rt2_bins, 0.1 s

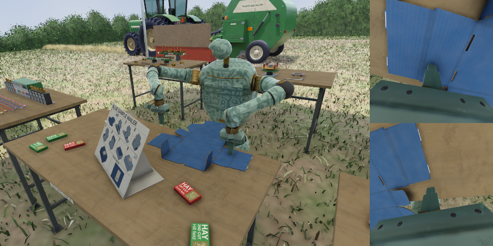R 554 -254 72, 0 6 -100, 1 -100 -6, 0. L 593 221 15, 0 1 -100, 5 -100 -1, 0. Base. Camera 1502 523 623, -77 -49 -42, -52 85 -4

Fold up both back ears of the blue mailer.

0 121 133 128 130 128 128 255 126 121 128 129 127 130 255 128 128 128
